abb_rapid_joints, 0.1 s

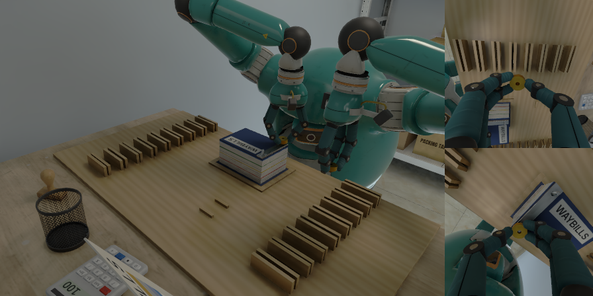R joints 154 42 -86 120 126 -75 150, 288 37 115, 0 0 -100, 71 -71 0, 17, tips 0 -18 146, 12 15 147, -12 17 146. L joints 125 86 -59 124 -64 103 71, 396 224 164, 10 0 -99, 99 1 10, 16, tips 0 17 145, 12 -17 147, -12 -16 147. Torso joints 375. Base. Camera 963 488 512, -62 -62 -48, -71 70 2
T_ROB_R: MoveAbsJ [153.8,41.7,-85.7,119.6,125.7,-74.8,149.6], vmax, fine, tool0;
T_ROB_R: g_MoveTo 16.8;
T_ROB_R: Set_thumb [0.0,-18.2,145.6];
T_ROB_R: Set_index [11.5,14.8,146.5];
T_ROB_R: Set_middle [-11.5,16.6,146.5];
T_ROB_L: MoveAbsJ [124.6,86.3,-59.0,123.7,-63.9,103.3,71.5], vmax, fine, tool0;
T_ROB_L: g_MoveTo 16.5;
T_ROB_L: Set_thumb [0.0,17.1,145.2];
T_ROB_L: Set_index [11.5,-17.2,146.7];
T_ROB_L: Set_middle [-11.5,-15.7,146.6];
Set_torso [375.1];
Set_base [0.0,0.0,0.0];

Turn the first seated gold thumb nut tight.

T_ROB_R: MoveAbsJ [154.8,41.8,-86.9,119.6,126.4,-73.9,156.4], vmax, fine, tool0;
T_ROB_R: g_MoveTo 15.8;
T_ROB_R: Set_thumb [0.0,-19.2,145.6];
T_ROB_R: Set_index [11.5,15.8,146.5];
T_ROB_R: Set_middle [-11.5,17.6,146.5];
T_ROB_L: MoveAbsJ [124.6,86.2,-59.0,123.6,-64.0,103.3,71.5], vmax, fine, tool0;
T_ROB_L: g_MoveTo 1.9;
T_ROB_L: Set_thumb [0.0,8.8,142.1];
T_ROB_L: Set_index [11.5,-10.6,144.4];
T_ROB_L: Set_middle [-11.5,-8.1,143.9];
Set_base [0.0,-0.1,0.0];
